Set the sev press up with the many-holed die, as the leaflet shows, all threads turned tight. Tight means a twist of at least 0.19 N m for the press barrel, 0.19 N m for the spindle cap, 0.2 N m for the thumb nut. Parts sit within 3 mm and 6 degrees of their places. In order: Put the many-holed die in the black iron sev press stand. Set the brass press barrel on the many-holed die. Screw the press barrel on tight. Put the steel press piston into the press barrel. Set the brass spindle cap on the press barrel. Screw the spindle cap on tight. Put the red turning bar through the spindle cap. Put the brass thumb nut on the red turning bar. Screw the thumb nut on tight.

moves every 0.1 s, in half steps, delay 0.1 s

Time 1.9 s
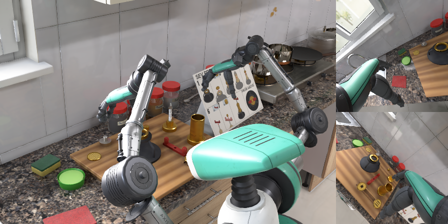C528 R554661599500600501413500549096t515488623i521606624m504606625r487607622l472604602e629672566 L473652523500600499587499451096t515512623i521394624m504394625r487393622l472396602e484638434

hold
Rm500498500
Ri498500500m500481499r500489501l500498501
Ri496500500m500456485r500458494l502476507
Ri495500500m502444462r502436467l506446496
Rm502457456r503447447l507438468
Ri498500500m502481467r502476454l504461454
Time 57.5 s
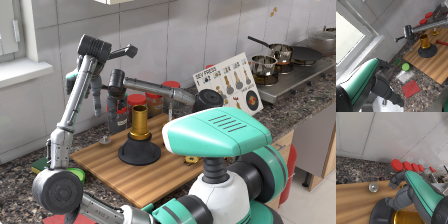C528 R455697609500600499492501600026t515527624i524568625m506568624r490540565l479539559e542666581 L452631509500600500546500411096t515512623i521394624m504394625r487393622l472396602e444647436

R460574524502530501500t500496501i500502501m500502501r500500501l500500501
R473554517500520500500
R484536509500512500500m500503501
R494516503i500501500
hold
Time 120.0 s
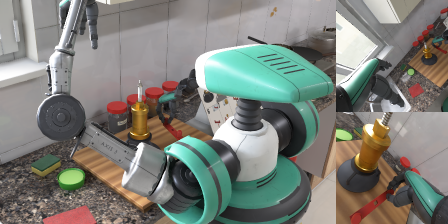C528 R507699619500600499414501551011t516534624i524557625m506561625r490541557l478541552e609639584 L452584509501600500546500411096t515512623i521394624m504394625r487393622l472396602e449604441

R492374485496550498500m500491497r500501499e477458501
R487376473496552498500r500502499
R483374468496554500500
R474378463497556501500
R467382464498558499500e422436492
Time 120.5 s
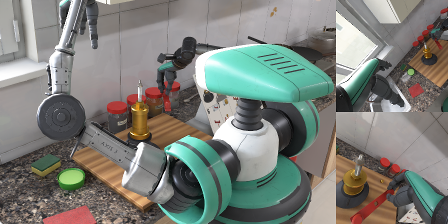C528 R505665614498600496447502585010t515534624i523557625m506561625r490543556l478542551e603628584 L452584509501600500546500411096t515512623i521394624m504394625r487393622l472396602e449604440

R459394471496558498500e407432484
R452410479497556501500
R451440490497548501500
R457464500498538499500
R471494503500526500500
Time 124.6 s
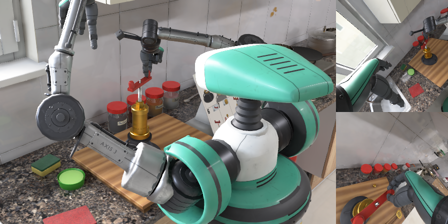C528 R487647609498600507507493600010t514534624i523557625m506562625r490543556l478542551e571615579 L452584509501600500546500411096t515512623i521394624m504394625r487393622l472396602e449604440

R500506500
R500506500
hold
hold
R500498500
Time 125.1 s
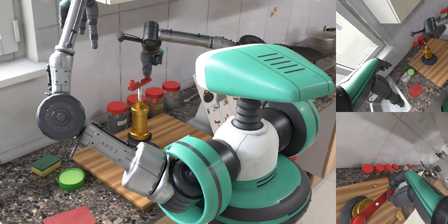C528 R488648609497600507505493600010t514535624i523557625m506562625r490543556l478542551e572616579 L452584509501600500546500411096t515512623i521394624m504394625r487393622l472396602e449604440

hold
hold
hold
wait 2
Rt501507498i499497499m500494498
Rt500501500i500499500m500499500
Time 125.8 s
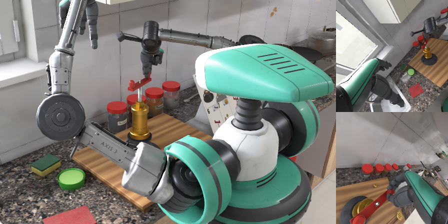C528 R488648609497600507505493600010t514535624i523557625m506562625r490543556l478542551e572616579 L452584509501600500546500411096t515512623i521394624m504394625r487393622l472396602e449604440

Rt500499500i500501500m500501500
Rt500498500i500502500m500502500
Rt500498500i500502500m500502500
Rt500498500i500503500m500503500
Rt500496500i500507500m500504500r500498504l500499503
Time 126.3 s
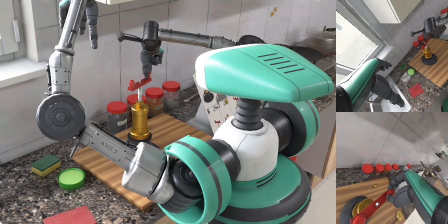C528 R487648609497600507505493600015t514532624i524559625m506564625r490543556l478542551e572616579 L452584509501600500546500411096t515512623i521394624m504394625r487393622l472396602e449604440

Rm500502500r500499503
Rt501497500m500500499r500498507l501498506
Ri500502500m500499500r500500504
R500494500r500500504l500500503
R500486500r500500502l500500502
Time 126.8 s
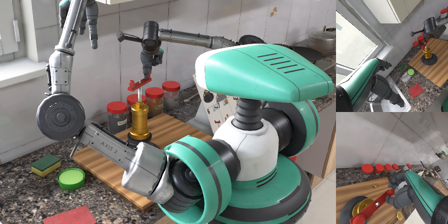C528 R488648609497600507505493600023t515528624i524566625m506567625r490541562l479540556e572616579 L452584509501600500546500411096t515512623i521394624m504394625r487393622l472396602e449604440

R499472497r500500502l500500502
R501460498
R500458500r500499501
R500466500r500499501
R501478498
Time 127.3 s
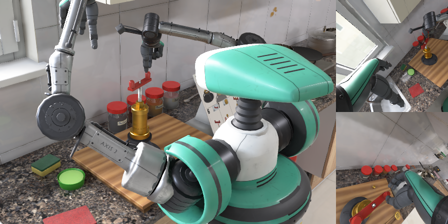C528 R487641609497600507505493600024t515528624i524566625m506567625r490541565l479540559e571613578 L452584509501600500546500411096t515512623i521394624m504394625r487393622l472396602e449604440

Rr500500501
R500496500
hold
hold
R502508513500492500500t500494500i500506500m500505500
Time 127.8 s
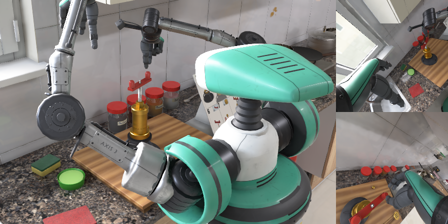C528 R487638609498600507505493600024t515528624i524566625m506567625r490541566l479540559e570612577 L452584509501600500546500411096t515512623i521394624m504394625r487393622l472396602e449604440

R504516527498484499500t500492500i500507500m500507500
R510516553498478499500
R514512576498474499500t500497500
R513528593498472499500e526522514
R509550601498474499500e516526513
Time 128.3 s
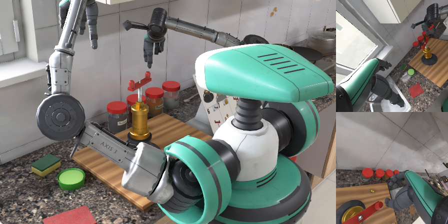C528 R490641622498600505487495599038t515520624i524573625m506573626r490541566l479540559e575616580 L452584509501600500546500411096t515512623i521394624m504394625r487393622l472396602e449604440

R508574595498476499500
R504588586498478499500
R500598575500478500500
R497604564500476500500
R496610554500476500500
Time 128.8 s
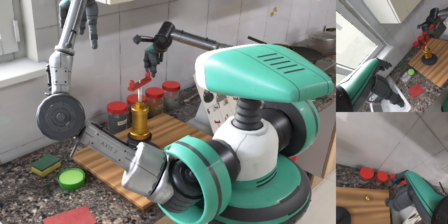C528 R491663645499600502465498594038t515521624i524573625m506574626r490541566l479540559e577626583 L452584509501600500546500411096t515512623i521394624m504394625r487393622l472396602e449604440

R494614545500474500500e490546501
R493618530500472500500
R490620515500470500500
R488622496500468500500
R488616480500466500500
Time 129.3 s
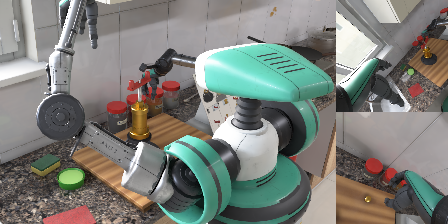C528 R489694653500600500442499581038t515521624i524573625m506574626r490541566l479540559e573640584 L452584509501600500546500411096t515512623i521394624m504394625r487393622l472396602e449604440

R489598467500468500500
R490576460500474500500
R496552466500482500500
R497534476500490500500e506508501
R499518488
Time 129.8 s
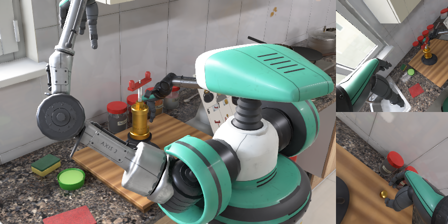C528 R487715645500600500424500566038t515521624i524573625m506574626r490541566l479540559e574651583 L452584509501600500546500411096t515512623i521394624m504394625r487393622l472396602e449604440

hold
hold
hold
R499506502
R500516504
R500526504
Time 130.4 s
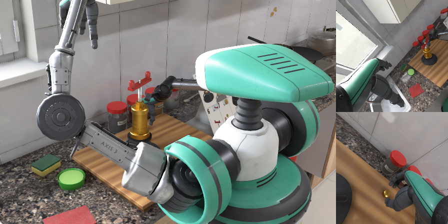C528 R486718645500600500424500565038t515521624i524573625m506574626r490541566l479540559e574652583 L452584509501600500546500411096t515512623i521394624m504394625r487393622l472396602e449604440

R501532503
R502530501
R500522500
hold
R500502500
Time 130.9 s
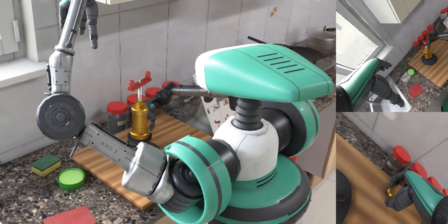C528 R486725645500600500424500565038t515521624i524573625m506574626r490541566l479540559e571655582 L452584509501600500546500411096t515512623i521394624m504394625r487393622l472396602e449604440

hold
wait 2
R500502500
R500506500
R501506498
R501506498t500502500i500498500m500497500
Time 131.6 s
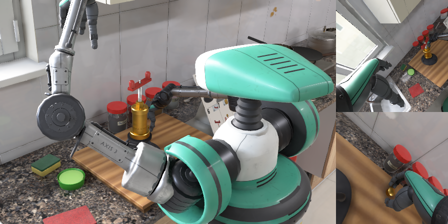C528 R486726646500600500424500565038t515521624i524573625m506574625r490541566l479540559e571656582 L452584509501600500546500411096t515512623i521394624m504394625r487393622l472396602e449604440

R500506500t500505500m500497500
Rt501511498i500495499m500495498r500500497l500500498
Rt501518496i499492498m500491497
Rt502518496i499492499l501500497
Rt501513497i499494499m500494499r500500497
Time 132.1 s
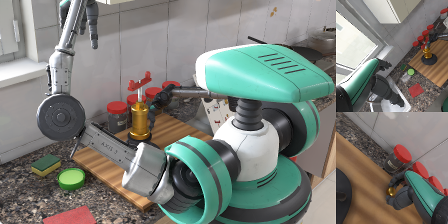C528 R486726646500600500424500565021t516532622i523568624m506567623r490541563l478540557e570656582 L452584509501600500546500411096t515512623i521394624m504394625r487393622l472396602e449604440

Ri500494499m500494499l501501498
Rm500493499r500500497l500500498
Rr500500497l500500498
Rt500509498l500500498
R501502498t500510497i499494499m500492498r500501497l500501498
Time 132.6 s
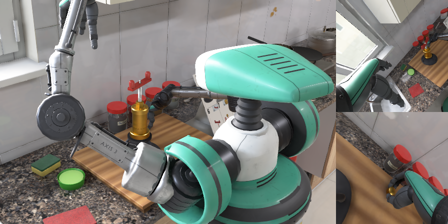C528 R486726646500600501424499565018t516533622i524565624m506566624r490540560l479540554e570656582 L452584509501600500546500411096t515512623i521394624m504394625r487393622l472396602e449604440

Rl500501498
Rt500511497l500501498
R503502499m500492497r499501498
hold
R503500499
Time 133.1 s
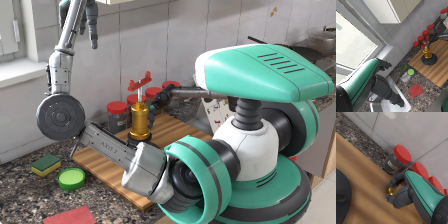C528 R486726646500600501424499565017t516533623i523565625m506566624r490542557l478541551e571656582 L452584509501600500546500411096t515512623i521394624m504394625r487393622l472396602e449604440

R503494499498498499500
R503482499
R506464501500494500500t499507498i500498499m499494498r500501500l500501500
R512448502500490500500
R520432502500484500500i500498500
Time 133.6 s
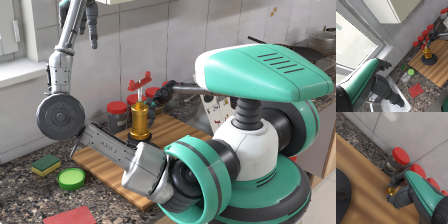C528 R487721646500600500422500562018t516532623i523564624m506566624r490542556l478542551e572655582 L452584509501600500546500411096t515512623i521394624m504394625r487393622l472396602e449604440

R525418500500476500500i500497500
R534404496500472500500t499508498
R539392491497468501500t499510497i499496499m500493498e549460510
R542388486497468501500t500512497i499495499m500492498
R543386480498468499500t500513496m500491497
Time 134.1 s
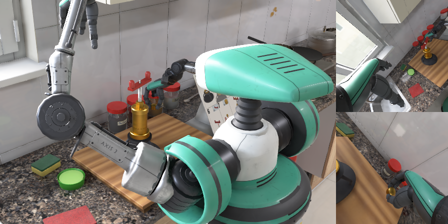C528 R496697644500600500409500542017t515532623i524564625m506566625r490543556l478542551e584647586 L452584509501600500546500411096t515512623i521394624m504394625r487393622l472396602e449604440

R541388474498468499500t500513496i499494499m500490497
R538388468498470499500t500514496
R534388459498470499500e529466497
R527390451498470499500e522460496
R518394442498470499500
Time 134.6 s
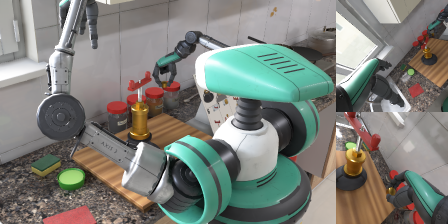C528 R506667636500600501401500515017t515533624i523563625m506565625r490543556l478542551e595638586 L452584509501600500546500411096t515512623i521394624m504394625r487393622l472396602e449604440

R508398434498470499500
R493406424498466499500
R477416417498464499500
R454434412498458499500
R436452413498454499500
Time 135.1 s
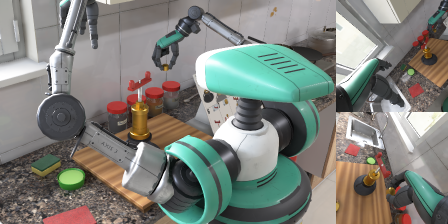C528 R504642616500600501401500484017t515533624i523563625m506565625r490543556l478542551e594630585 L452584509501600500546500411096t515512623i521394624m504394625r487393622l472396602e449604440

R425478423498454499500t500511496i500496498m500491496e422480489
R427498438497456501500t499510497i500497499m500492497e419486486
R438516455499464502500e430496487
R452528472500472500500t500512496i499496499
R470522484500482500500t500514496i499495499m500491497
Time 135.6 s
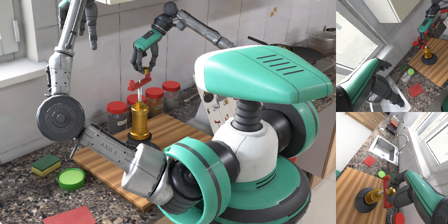C528 R486641600500600500415500448017t515532624i524563625m506565625r490543556l478542551e574626583 L452584509501600500546500411096t515512623i521394624m504394625r487393622l472396602e449604441

R486524492500490500500
R496514498m500490496
Rt500511496i499496498m500491496
Rt499509497i500497499m500492497
hold
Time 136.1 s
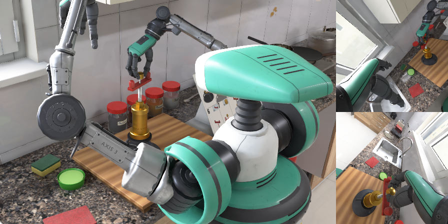C528 R483644598500600500418500442017t515532624i523563625m506565625r490543556l478542551e569627582 L452584509501600500546500411096t515512623i521394624m504394625r487393622l472396602e449604441

hold
R499504502498500504500
R499506502497500505500
R501508503
R502508501
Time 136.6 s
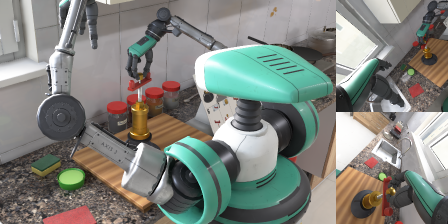C528 R482645599498600499418498442017t515532624i524563625m506565625r490543556l478542551e570628582 L452584509501600500546500411096t515512623i521394624m504394625r487393622l472396602e449604441

R500508500
R500508500
R500508500
R501508498
R501506498
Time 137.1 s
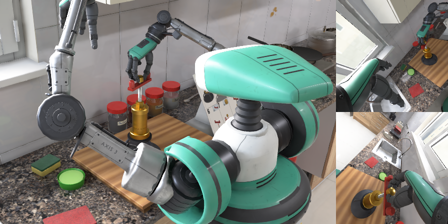C528 R482648599498600499418498442017t515532624i524563625m506565625r490543556l478542551e571630583 L452584509501600500546500411096t515512623i521394624m504394625r487393622l472396602e449604441

R500504500
R500502500t500511497m500492497
R498504499
hold
Rt500513496i499497499m500491496
Rt501515495i499496499
Rm500490496
R500502500500502500500
R500502500500516500500
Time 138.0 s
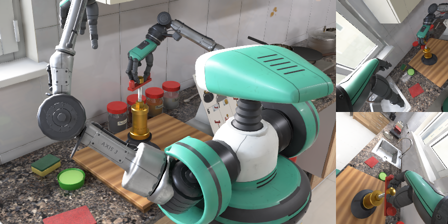C528 R482649599498600499418497442017t516532624i524563625m506565625r490543556l478542551e571631583 L452584509501600500546500411096t515512623i521394624m504394625r487393622l472396602e449604441

R498502499500534500500
R498502499500558500500e553496511
R498502499500578500500
R498502499500590500500
R498502499500594500500
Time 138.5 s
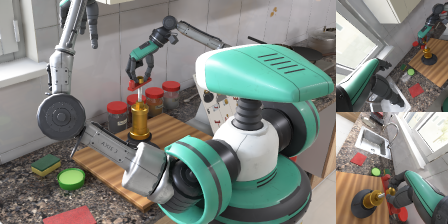C528 R482649598498600500402498479017t516532624i524563625m506565625r490543556l478542551e581630585 L452583509501600500546500411096t515512623i521394624m504394625r487393622l472396602e449604440

R496500500500596500500e518470496
R496500500500598500500
R496500500500598500500
R496500500500596500500
R496500500500592500500e446466482
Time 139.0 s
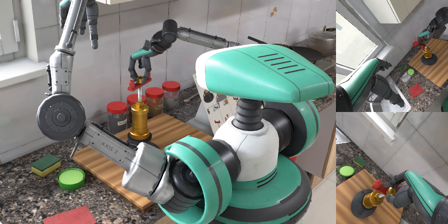C528 R482649598498600501422498563017t516532624i524563625m506565625r490543556l478542551e584623584 L452584509501600500546500411096t515512623i521394624m504394625r487393622l472396602e449604440

R497500501501586498500
R497500501501568498500
R497500501501548498500
R499500502501526498500
hold
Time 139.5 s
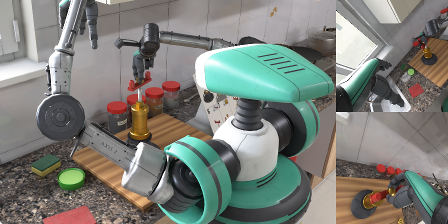C528 R481649598499600503480497598017t515532624i524562625m506565625r490543556l478542551e571617580 L452584509501600500546500411096t515512623i521394624m504394625r487393622l472396602e449604440

hold
R499500502498502499500t501512497i499498499m500493497
Rt500504499i500499500m500497499
R501494503496482500500t500499500i500501500m500501500
R501488503494456499500t500499500i500502500
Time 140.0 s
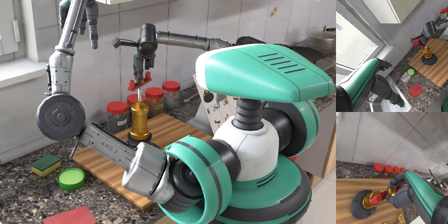C528 R481649598500600503485497599018t515531624i523562625m506565625r490543556l478542551e569617579 L452584509501600500546500411096t515512623i521394624m504394625r487393622l472396602e449604440

R502490501495426497500t500499500i500502500m500502500e552510517
R503494499496404498500t500499499i500503500m500503500e562520520
R503496499497390501500m500502500
R504498502497384501500m500501500
R502500501499382502500m500499500
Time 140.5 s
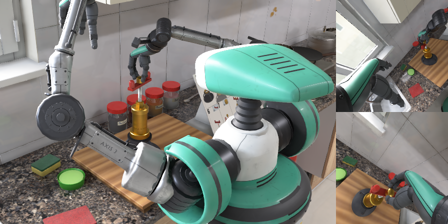C528 R481648598501600500424501565024t516527624i524566625m506568625r490543556l478542551e582622583 L452583509501600500546500411096t515512623i521394624m504394625r487393622l472396602e449604440

R500500500499384502500e495530504
R500500500497388501500i500501500r500498502l500499501
R500498500496394503500t499499501i500499500m500499500r500498510l501497509
R499500497496414503500t499497501i500497500m500496500
R499500497499442502500
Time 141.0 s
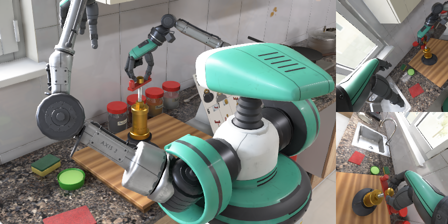C528 R482648599501600501405501468024t516527623i524566625m506567625r490541559l478541553e577629584 L452584509501600500546500411096t515512623i521394624m504394625r487393622l472396602e449603440

R501500498500484500500i500496500m500496500r500500502l500500502
R502498501500526500500t500505500i499500500m500501500
R502498501500566500500t500502500i500500501m500499500e560494512
R503498499500594500500t500505500i500501500
R501498498500606500500t501504499i500498499
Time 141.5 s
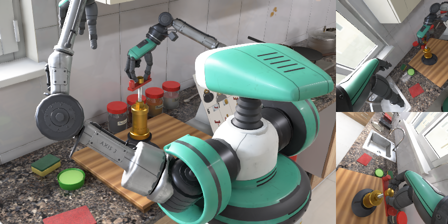C528 R482648599500600500405501467022t515527624i523564625m506564625r490540566l478539560e577629584 L452584509501600500546500411096t515512623i521394624m504394625r487393622l472396602e449604440

R498498499500610500500t501510497i500495498m500495498r500500497l501500497
R498498499500614500500t502514496i499492498m499491497e507460492
R498498499502616501500r500500497
R498496499502614501500r500500497l501500497
R497496501503610499500t502514496m500492497
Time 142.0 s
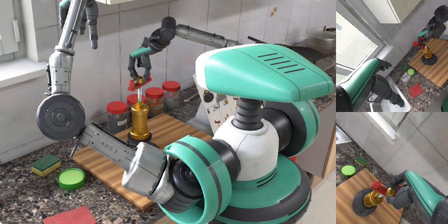C528 R482648598500600499423501564018t514529624i524562625m506563625r490540563l479539557e583622583 L452584509501600500546500411096t515512623i521394624m504394625r487393622l472396602e449604440

R498496499503588499500r500500497e438468476
R498496499503562499500t502512497i499495499m500494498l500500498
R500496500501520498500t501505499i500498499m500497499r500500499l500500499
R500496500500478500500t501500500i500501500m499500500r500500501l500500501
R501498498500438500500t500499500m500501500
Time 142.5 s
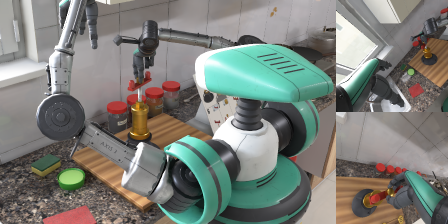C528 R482648599500600500478500598019t514529624i524562625m506563626r490540560l479539554e571616579 L452584509501600500546500411096t515512623i521394624m504394625r487393622l472396602e449604440

R501498498500410500500t500498500i500502500m500502500
R501500498498394499500t499498500i500503500m500502500e558532520
R501500498500386500500t500498500m500502500
R502500501499384502500
R502500501499386502500t500501500
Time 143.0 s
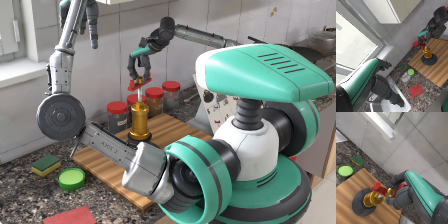C528 R482648598501600500414501551025t514526624i524565625m505566626r490540561l479539555e584623584 L452584509501600500546500411096t515512623i521394624m504394625r487393622l472396602e449604440

R502500501499388502500t500501500i500502500m501502499r500500502l500500502e468522501
R500500500497392501500i500500501m501498499r500500505l500500504
R498500499497410501500t500505500i500496500m501495499
R499502497497434501500m500496500
R501500498500476500500t500501500m500497500
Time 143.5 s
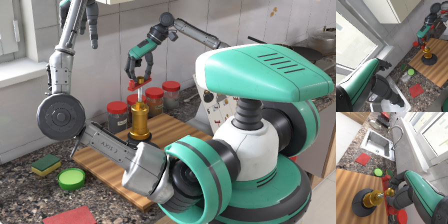C528 R482648599500600500410500457023t515527624i524566626m506565625r490540565l479539559e574629583 L452584509501600500546500411096t515512623i521394624m504394625r487393622l472396602e449604440

R501500498500520500500t500504499m500499500
R502500501500560500500t501511497i499496499m500497499r500500497l500500498e550494513
R500500500500588500500t501516495i499494498m500495497
R501498498500604500500t502515496r500500497l501500497
R498498499500610500500t502515496i499492498m500493497r500500497l501501497
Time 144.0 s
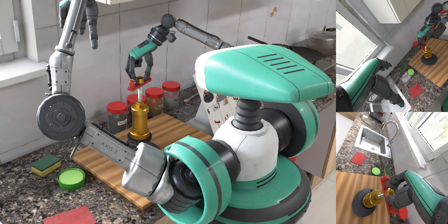C528 R482648599500600500402500482019t514529624i524563625m506564625r490540564l479539558e580628584 L452584509501600500546500411096t515512623i521394624m504394625r487393622l472396602e449604441

R496498498500612500500m499492497r500500497e513462493
R496498498500616500500r500500497l500500498
R498496499502614501500t503514496r500500497l500500498
R497498501503610499500e442462478
R497498501501594498500r500501497l500501498
